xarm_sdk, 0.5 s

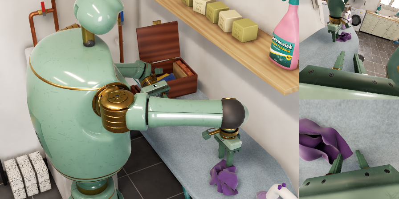R 471 -202 893, -1 -2 -100, -1 100 -2, 41. L 333 17 1020, 14 -91 -40, -99 -15 0, 28. Base. Camera -268 -1173 2016, 33 75 -58, 91 -41 -1
right.set_servo_cartesian([470.6, -201.5, 892.6, -178.8, -0.5, -179.2])
right.set_gripper_position(315)
left.set_servo_cartesian([332.9, 17.4, 1020.4, 179.6, -66.5, -80.9])
left.set_gripper_position(217)
base.move(0.0, 0.0, 0.0)

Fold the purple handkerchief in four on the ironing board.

right.set_servo_cartesian([470.3, -201.1, 890.6, -178.8, -0.4, -179.2])
right.set_gripper_position(245)
left.set_servo_cartesian([332.8, 17.2, 1020.4, 179.5, -66.4, -80.9])
